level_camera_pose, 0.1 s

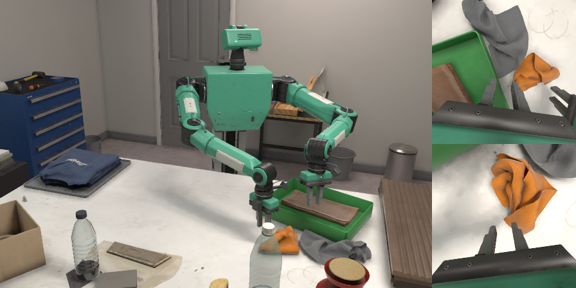R 191 813 1303, 4 100 -5, 60 -6 -79, 30. L 378 727 1333, -1 99 -11, -92 -5 -38, 30. Base. Camera 1687, 1 35 94, 100 -2 0
R548703576504600495560494421030 L595682583499599489408495462030 B500500500

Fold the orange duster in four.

R548705575504600495560494420030
